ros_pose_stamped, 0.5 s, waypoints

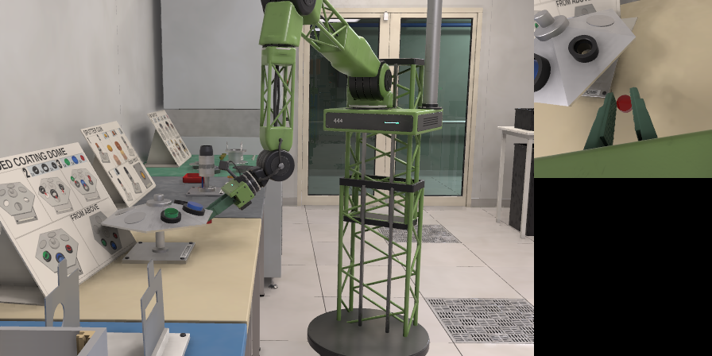R 936 -95 63, 64 -53 -56, -65 -76 -2, 23. Base. Camera 2095 843 417, -83 -53 -16, -54 84 0
pose: {position: {x: 0.9359, y: -0.0947, z: 0.0634}, orientation: {x: 0.826, y: -0.310, z: 0.445, w: 0.154}}
gripper: {position: 0.0232}
base: {forward: 0.0000, left: 0.0000, turn_left: 0.000}

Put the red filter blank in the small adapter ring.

pose: {position: {x: 0.9776, y: -0.1095, z: 0.1534}, orientation: {x: 0.771, y: -0.329, z: 0.532, w: 0.119}}
gripper: {position: 0.0005}
base: {forward: -0.0001, left: -0.0001, turn_left: 0.000}
